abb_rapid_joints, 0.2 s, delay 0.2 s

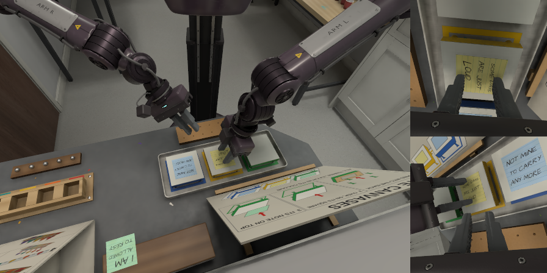R joints 67 58 -93 122 -35 -15 143, 420 -47 939, 26 58 -77, 0 -80 -60, 17. L joints 89 29 -119 98 -45 -2 82, 461 53 862, 6 -25 -97, 97 26 -1, 36. Torso joints 792. Base. Camera 772 -25 1415, -56 3 -83, 2 100 2
T_ROB_R: MoveAbsJ [66.6,58.0,-93.0,122.1,-35.4,-14.9,143.1], vmax, fine, tool0;
T_ROB_R: g_MoveTo 17.0;
T_ROB_L: MoveAbsJ [89.3,28.5,-119.5,97.8,-45.4,-2.3,82.3], vmax, fine, tool0;
T_ROB_L: g_MoveTo 36.4;
Set_torso [792.1];
Set_base [0.0,0.0,0.0];

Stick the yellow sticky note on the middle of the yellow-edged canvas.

T_ROB_R: MoveAbsJ [67.6,61.7,-91.8,124.1,-37.1,-12.5,143.3], vmax, fine, tool0;
T_ROB_L: MoveAbsJ [87.1,26.2,-119.4,94.8,-44.6,-2.6,81.9], vmax, fine, tool0;
Set_base [-0.1,0.0,0.0];
